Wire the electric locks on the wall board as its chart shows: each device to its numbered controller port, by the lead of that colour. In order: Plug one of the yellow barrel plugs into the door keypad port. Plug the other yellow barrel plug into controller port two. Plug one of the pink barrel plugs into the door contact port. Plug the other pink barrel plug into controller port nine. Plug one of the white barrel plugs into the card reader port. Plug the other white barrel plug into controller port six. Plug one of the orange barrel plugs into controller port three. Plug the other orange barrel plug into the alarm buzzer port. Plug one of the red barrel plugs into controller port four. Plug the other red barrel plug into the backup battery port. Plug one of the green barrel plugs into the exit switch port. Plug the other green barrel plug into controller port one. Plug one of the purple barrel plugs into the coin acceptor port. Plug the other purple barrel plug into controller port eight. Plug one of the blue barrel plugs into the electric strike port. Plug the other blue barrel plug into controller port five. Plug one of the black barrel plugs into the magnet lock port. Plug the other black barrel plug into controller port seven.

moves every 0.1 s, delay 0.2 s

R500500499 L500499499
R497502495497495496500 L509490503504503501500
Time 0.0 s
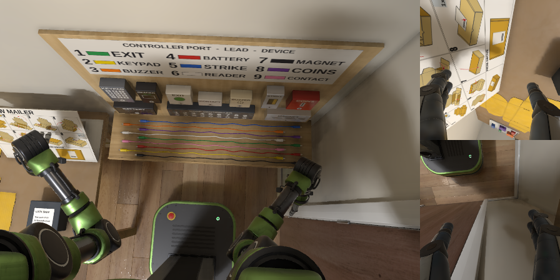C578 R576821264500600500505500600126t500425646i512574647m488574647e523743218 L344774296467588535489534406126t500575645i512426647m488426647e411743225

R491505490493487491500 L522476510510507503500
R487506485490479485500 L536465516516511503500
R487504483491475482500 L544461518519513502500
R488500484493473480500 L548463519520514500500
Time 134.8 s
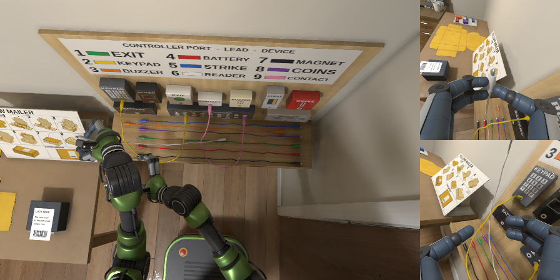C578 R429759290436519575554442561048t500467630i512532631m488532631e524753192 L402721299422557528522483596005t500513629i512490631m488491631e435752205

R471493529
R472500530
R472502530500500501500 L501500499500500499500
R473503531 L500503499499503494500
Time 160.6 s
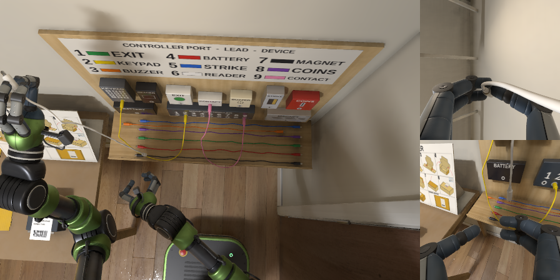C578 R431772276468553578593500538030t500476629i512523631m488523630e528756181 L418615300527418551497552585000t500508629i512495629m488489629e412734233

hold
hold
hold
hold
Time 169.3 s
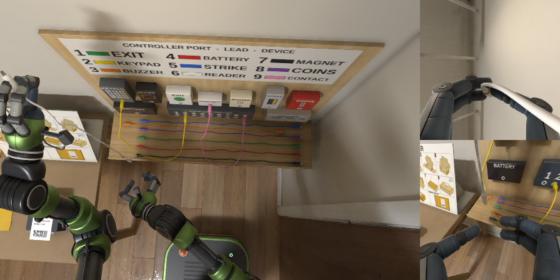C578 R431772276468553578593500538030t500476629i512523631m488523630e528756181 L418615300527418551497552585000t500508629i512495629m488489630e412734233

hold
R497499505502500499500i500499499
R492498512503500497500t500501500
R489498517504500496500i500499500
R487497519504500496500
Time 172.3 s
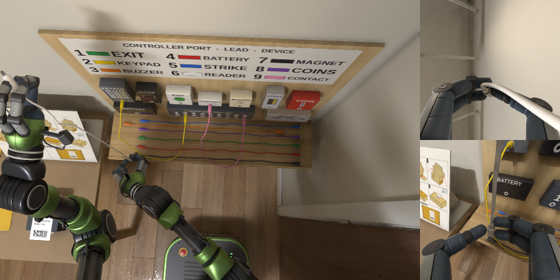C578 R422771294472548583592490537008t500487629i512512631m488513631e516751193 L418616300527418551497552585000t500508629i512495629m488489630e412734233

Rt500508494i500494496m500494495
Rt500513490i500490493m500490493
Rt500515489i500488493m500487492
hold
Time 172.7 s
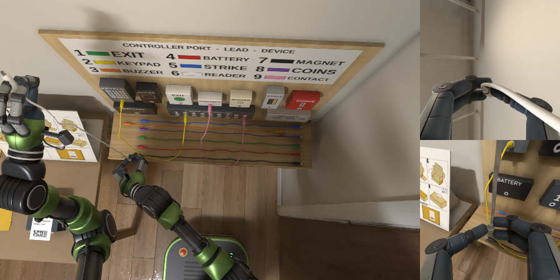C578 R422771294472548583592490537004t500489629i512510631m488511631e516751193 L418616300527418551497552585000t500508629i512495629m488489630e412734233

Rt500511493
Rt500509495i500493496m500488494
Rt500507497i500495497m500490495
hold
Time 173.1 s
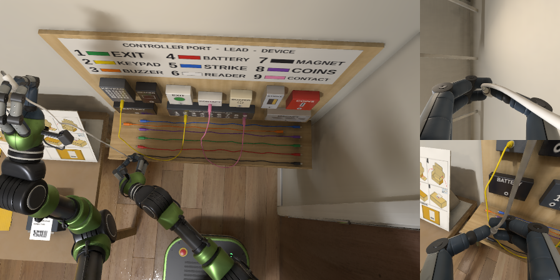C578 R422771294472548583592490537000t500492626i512507629m488512631e516751193 L418616300527418551497552585000t500508629i512495629m488489630e412734233

hold
hold
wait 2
L506520499496499503500
R502498499502499499500 L510542499492499506500
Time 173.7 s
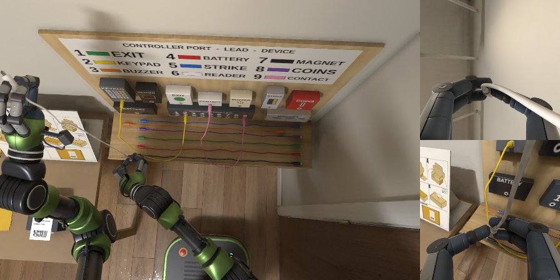C578 R422771294472548583592490537000t500492627i512507630m488512631e516751193 L418616300527418551497552585000t500508629i512495629m488489630e412734233

R511494497510497493500 L513558499489498509500
R522490496518496487500 L514563499489499510500
R531487494524495482500 L514564500489499510500
R534485494526494480500 L514564500489500510500
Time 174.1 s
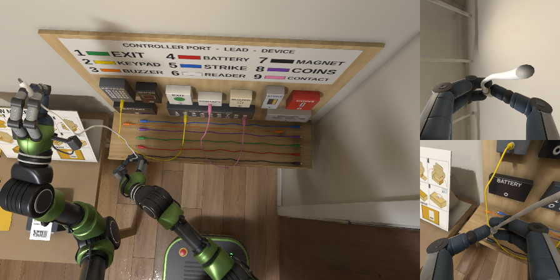C578 R424770293472544585591484538000t500492627i512507630m488512631e518752191 L421629300532425558492559580000t500508629i512494629m488489630e415742223

R535486495527494479500 L514564501488501510500
R536488497527493478500 L514564501488502510500
R539492498526493477500 L513564501488502510500
R542496499525493476500 L513564501488502511500
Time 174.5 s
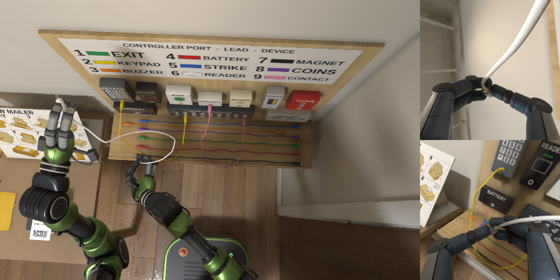C578 R434766292474526593583457536000t500492627i512507630m488512631e524754186 L425649301538436566486567573000t500508629i512494629m488489630e419749212

R545500501523493475500 L514564501489503511500
R547503503522493474500 L514564501489504510500
R549506504521492474500 L514564501489504510500
R550507505521492473500 L513564501489504510500
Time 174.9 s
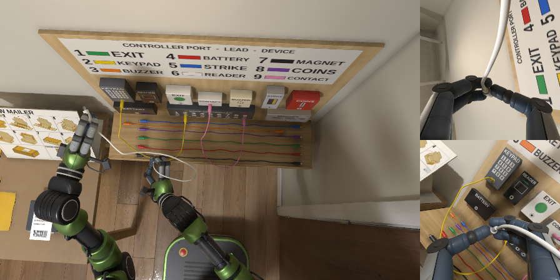C578 R449764293469504595561424523000t500492627i512507630m488512631e534757177 L430674302548452574478575563000t500508629i512494629m488489630e424755197

R551507505520491473500 L513564501489505510500
R551507505518491472500 L513564501489506510500
R551508505517490471500 L513564502489507510500
R551508505516490471500 L513564503488507509500
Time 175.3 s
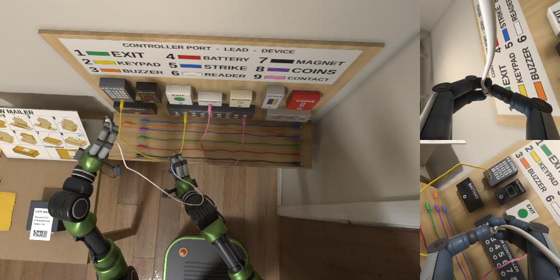C578 R465766295459492591532406507000t500492627i512507630m488512631e540758171 L434696303556468576473580554000t500508629i512494629m488489630e427757188

R551509508515489470500 L513564507488508509500
R550511512514489470500t500509495i500493496m500488494 L513563511488509510500
R546517520513489470500t500508496i500494496m500489494 L514561516488510511500
R542523529511489470500t500509494i500493495m500488493 L514559521487511511500
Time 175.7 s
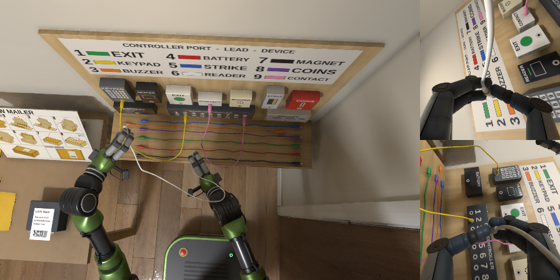C578 R480769297447492584503400492000t500492627i512507630m488512631e542758168 L438716304564482574469583547000t500508629i512494629m488489630e428757184

R536529538509490472500t500511493i500491494m500486492 L514557527487511510500
R530532545508491475500 L513554532487511509500
R521531551505493482500 L511546541490509507500
R514527552503496488500 L508536545494506505500
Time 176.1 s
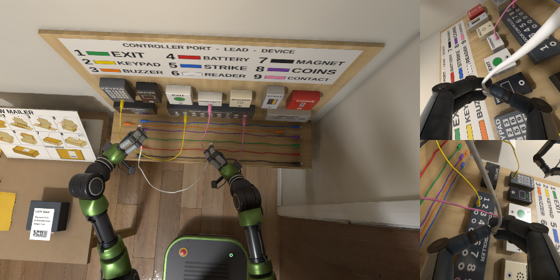C578 R494776306434501575472407477000t500493626i512507630m488512632e540757174 L443737311574501567464585539000t500508629i512494629m488489630e427756190

R508517538 L505522535497503503500
hold
L501502504
Rt500508496i500495497m500488494
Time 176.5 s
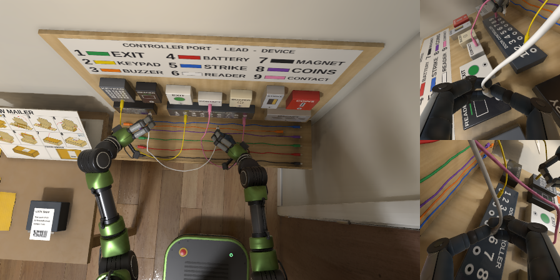C578 R500786324430509571459414470000t500493626i512506629m488512632e539754193 L446752326580511559462586534000t500508629i512494629m488489630e425752205

Rt500507496i500496497m500489494
hold
hold
R500500501
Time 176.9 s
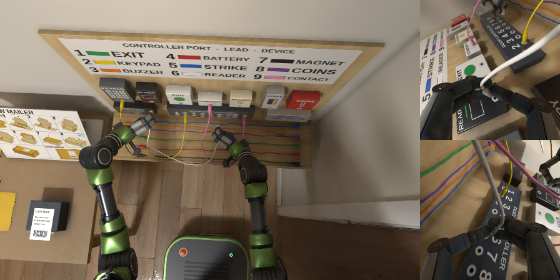C578 R500786324431509571458414470000t500493627i512506629m488512632e539754193 L446752326580512559462586534000t500508629i512494629m488489630e425752205

R499500501 L499499501t500489493i500502499
hold
L499499500
hold
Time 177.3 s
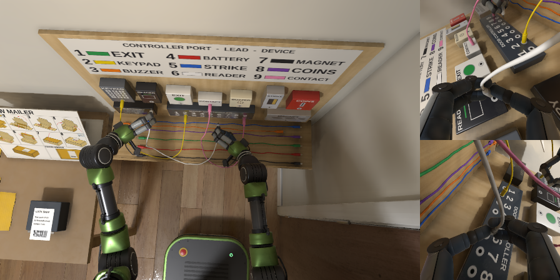C578 R500786324431509571458414470000t500493627i512506629m488512632e539754193 L446752327579512560462586534000t500508629i512494629m488489630e425752205

hold
R501499504501501500500 L500499503501500500500
R502499508502502501500 L501499508
R503498511 L501499511502501500500
R503498511502502501500 L501499512502501500500
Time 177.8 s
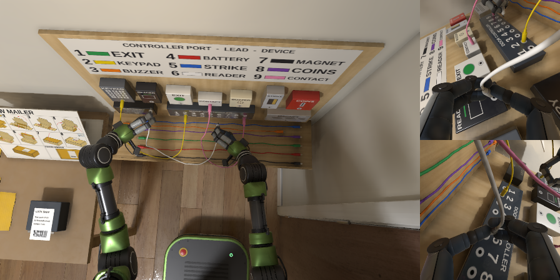C578 R500787325431509572458414470000t500493627i512506629m488512632e539754194 L446752328579512560462586534000t500508628i512494629m488489630e425752206

R502499509 L501499510
R501499507501501501500 L501499507
R501499505 L501499505
R501500504 L501499505
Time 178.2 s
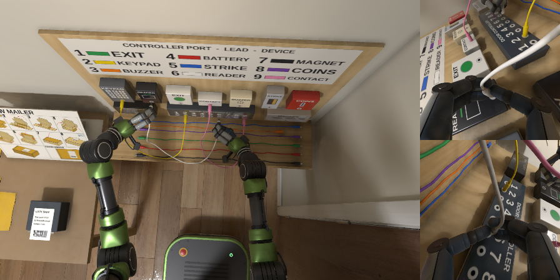C578 R501786329432507573458415469000t500493627i512506629m488512632e539753197 L446752332580510559462585536000t500508628i512494629m488489630e424750209

R501500504 L501499505
R501501505 L500500505
R501501506t500508496i500495497m500488494 L500501506
R501501507t500509495i500494496m500487493 L500501507
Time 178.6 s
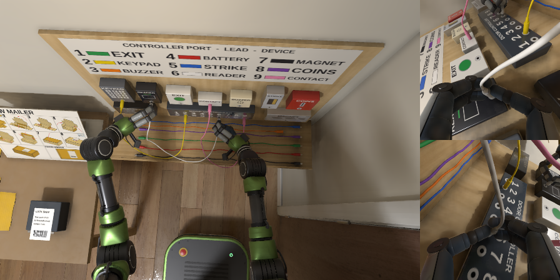C578 R501786330432506574459414469000t500493626i512506629m488512632e539752199 L446752333580510559462585536000t500508628i512494629m488488630e424750211

R501501507t500510494i500492496m500485492 L500501507
R501501508t500511493i500492495 L501501508
R501501509t500510493m500484491 L501501509
R501501509 L501501509t500491495
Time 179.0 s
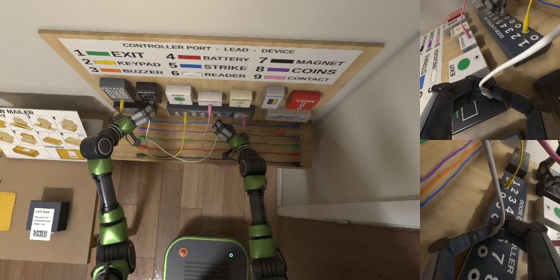C578 R501786331432506574459415469000t500494626i512506629m488513632e538752201 L446752334580510559462585537000t500507628i512494629m488488630e424749212

R500501508 L500501507
L499501506
R500502505
R501502505 L500502506500500500500
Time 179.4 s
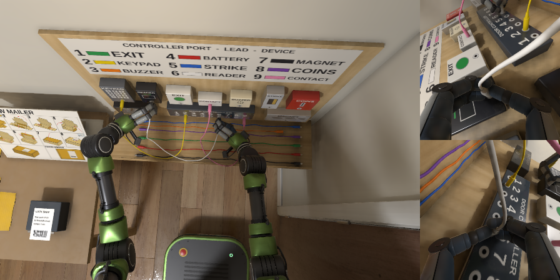C578 R501787333433506574459415469000t500495625i512503628m488514632e538751202 L446752336580510559462585537000t500506627i512494629m488487629e424748214

R502501505 L501502506
R502500505 L502501506
L501500506
R500499505 L501499506t500493496i500503498
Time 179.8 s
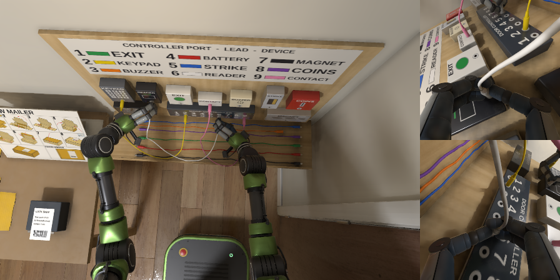C578 R501787333433506574459415469000t500495625i512502627m488514632e538751203 L446752336580510559462585537000t500506627i512494629m488487629e424748214

R500500505 L500500506
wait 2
R501500504t500506496i500498498m500485493 L500500504t500496498i500502499m500510495
R501499502t500495501i500508501m500495496 L500500502500500500500t500500501i500501500m500501500
Rt500483504i500519503m500506499 Lt500501500i500498500m500499500
R501500501t500481505i500517503m500510500 L501499501t500503500i500497500m500498500
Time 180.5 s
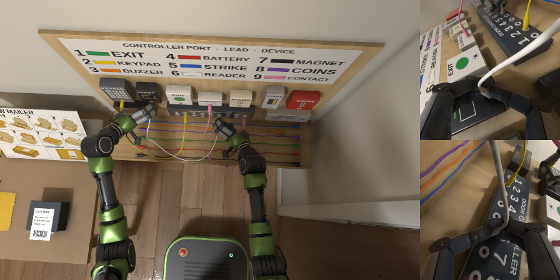C578 R501787333433506574458415469000t500495625i512503627m488514631e538751202 L446752336580510559462585537000t500506627i512494629m488487629e424749213

Rt500484504i500520504m500510500 L501499500t500504500i500496500m500498500
R500497499i500519502m500508499 Lt500511501i500490501m500493501
R500497497t500496500i500515501m500503499 L500498498t500516502i500482501m500486501
Rt500496500i500506500m500502500 L499498496t500506501i500489501m500494501
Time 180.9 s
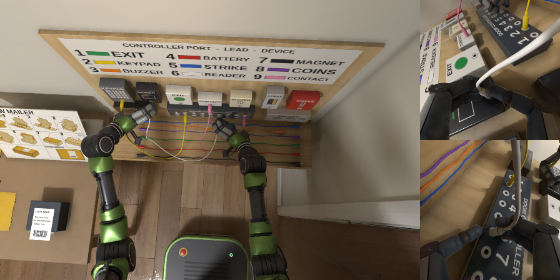C578 R501787334433506574459414469026t500478629i512518630m488523631e538751202 L446753336580510560462585537005t500509627i512491629m488483629e424749213

R503498493t500492500i500504500m500505501 L496498493t500509500i500489500m500491500
R507498490i500501500 L492498491t500512500i500490500m500490505
R510498487m500504500 L489498490m500493502
R511498486 L488497489m500498499
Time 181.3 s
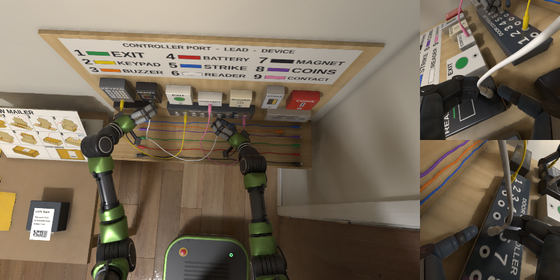C578 R502787332433506574459414469044t500470630i512532631m488529631e539752200 L446752335580510559462585537033t500523629i512475630m488472631e424749212

R510496483 L488497487
R509494478 L489496483m500501498
R507489471 L489495475
R505484464 L491493467
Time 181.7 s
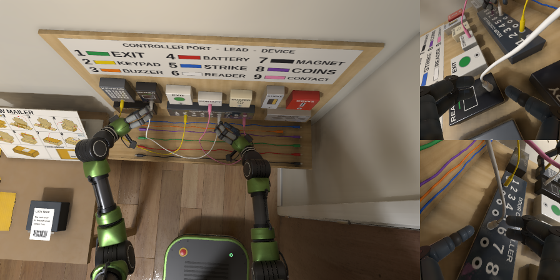C578 R505786329433506574459414469048t500467630i512532631m488532631e540753197 L442752332580510559462585537047t500532629i512468630m488468631e423750210

R504481461 L492492461
R503480459 L493491459
R503481459 L493491458
R502481459 L493492459
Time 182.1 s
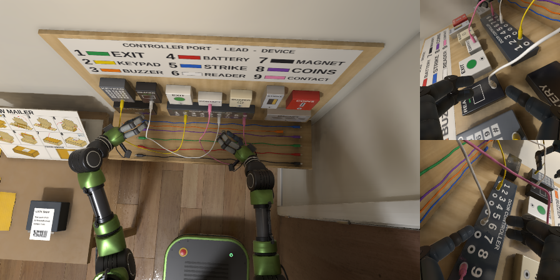C578 R507782318433506574458414469048t500467630i512532631m488532631e541756185 L439750323580510560462585537047t500532629i512468630m488468631e423753203

R502481459 L493492459
R502481461 L493492461
R502486472 L495494472
hold
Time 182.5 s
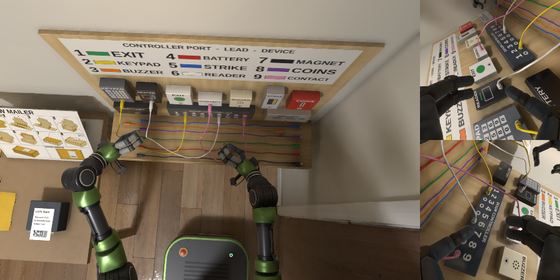C578 R508775304433506574458414469048t500467630i512532631m488532631e541758171 L436747309580510560462585537047t500532629i512468630m488468631e425756192

L500499495
hold
R500500500
hold
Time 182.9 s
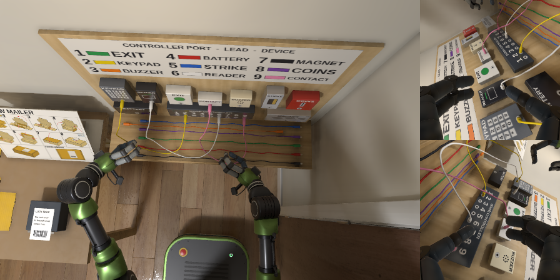C578 R508772297433506574458414469048t500467630i512532631m488532631e541758165 L435746302580510560462585537047t500532629i512468630m488468631e426757187

hold
hold
R500499497 L500498497
R500499497 L500498497
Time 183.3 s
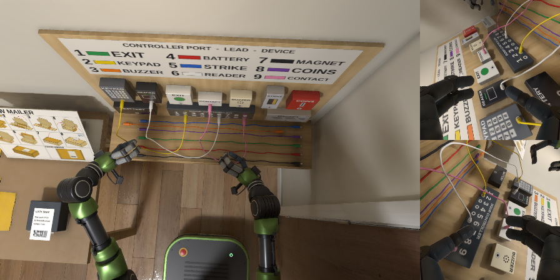C578 R508772298432506574459414469048t500467630i512532631m488532631e541758165 L435746302580510559462585537047t500532629i512468630m488468631e426757187

hold
L501499498
hold
hold
